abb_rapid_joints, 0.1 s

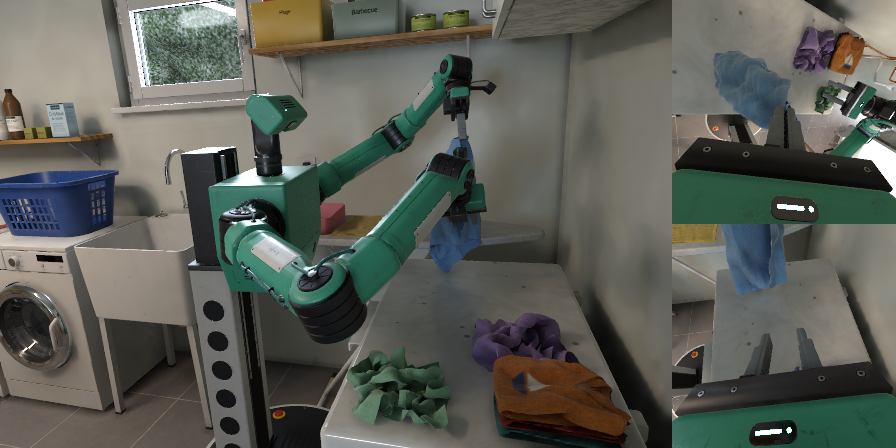R joints 86 51 -63 111 -70 65 -28, 563 -110 262, 17 74 -65, 98 -10 14, 33. L joints 117 40 -75 85 123 -97 -120, 569 152 430, 7 -46 -88, 0 -89 46, 2. Torso joints 555. Base. Camera 508 -1177 551, -22 94 -26, 98 21 -6
T_ROB_R: MoveAbsJ [85.6,50.9,-63.0,110.6,-70.3,65.3,-27.7], vmax, fine, tool0;
T_ROB_R: g_MoveTo 32.9;
T_ROB_L: MoveAbsJ [116.5,39.6,-74.9,85.4,122.8,-96.6,-120.4], vmax, fine, tool0;
T_ROB_L: g_MoveTo 2.4;
Set_torso [554.8];
Set_base [0.0,0.0,0.0];

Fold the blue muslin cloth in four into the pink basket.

T_ROB_R: MoveAbsJ [83.5,47.7,-63.8,110.2,-72.3,60.9,-25.1], vmax, fine, tool0;
T_ROB_L: g_MoveTo 4.6;
